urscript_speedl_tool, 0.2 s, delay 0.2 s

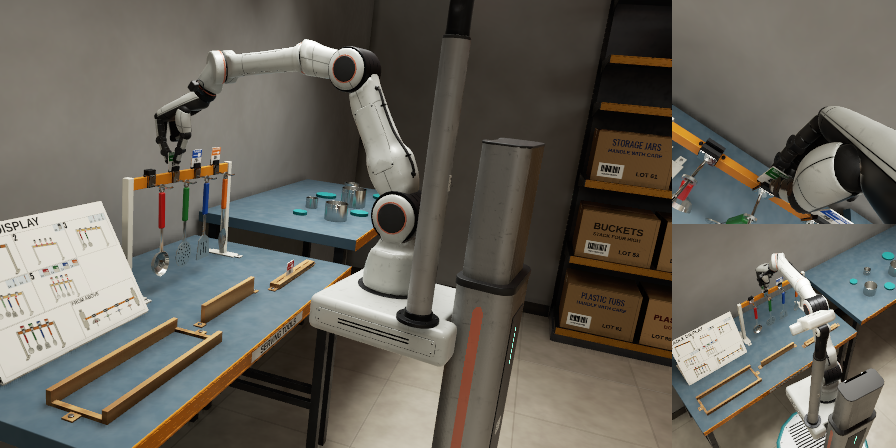R -442 231 1621, 1 100 0, -94 1 34, 0, tips 21 56 177, 33 74 178, 9 75 178, -15 61 79, -32 60 72. Base. Camera 595, 2 23 97, 100 -10 0

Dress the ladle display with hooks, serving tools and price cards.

speedl(in_tool([0.000, 0.000, 0.000, 0.00, 0.00, 0.00]), a=5)
rq_move(249)
set_thumb([0.000, -0.013, -0.001])
set_index([0.002, 0.007, 0.000])
set_middle([0.001, 0.006, -0.002])
set_ring([0.000, 0.000, 0.000])
set_little([0.000, 0.000, 0.000])
set_base([0.000, 0.000, 0.00])
